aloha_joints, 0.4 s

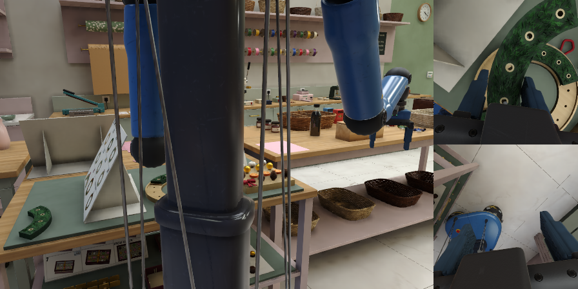R joints 23 29 84 0 -113 -23, 554 -414 210, 0 0 -100, 0 -100 0, 94. L joints 18 -14 131 -18 -102 48, 346 374 188, 13 36 -92, 95 -31 2, 49. Torso joints 831. Base. Camera -588 -192 466, 91 33 -24, 33 -94 -1
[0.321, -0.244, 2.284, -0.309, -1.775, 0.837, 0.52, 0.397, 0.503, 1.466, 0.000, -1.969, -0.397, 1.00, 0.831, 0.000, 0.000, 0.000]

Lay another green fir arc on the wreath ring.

[0.183, -0.330, 2.071, -0.325, -1.592, 1.084, 0.42, 0.397, 0.503, 1.466, 0.000, -1.969, -0.397, 1.00, 0.831, 0.000, 0.000, 0.000]
